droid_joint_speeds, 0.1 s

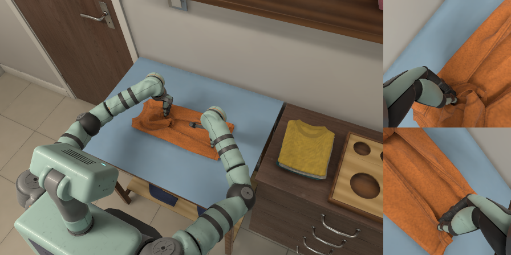R joints 78 38 -48 77 98 -112 81, 602 -124 27, -44 -2 -90, 90 5 -44, 0, tips 13 32 105, 18 41 105, 3 42 105. L joints 83 31 -45 58 92 -110 75, 655 129 37, -42 -2 -91, -91 -5 42, 0, tips 14 -32 105, 18 -41 105, 3 -38 106. Torso joints 160. Base. Camera 46 -434 1125, 45 33 -83, 46 -88 -10

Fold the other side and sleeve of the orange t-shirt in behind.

[0.06, -0.05, 0.02, -0.17, -0.01, 0.01, -0.11, 1.00, 0.000, 0.000, 0.000, 0.000, 0.000, 0.000, 0.000, 0.000, 0.000, -0.05, 0.08, 0.00, 0.19, -0.28, 0.24, 0.00, 1.00, 0.000, 0.000, 0.000, 0.000, 0.000, 0.000, 0.000, 0.000, 0.000, 0.000, 0.000, 0.000, 0.00]
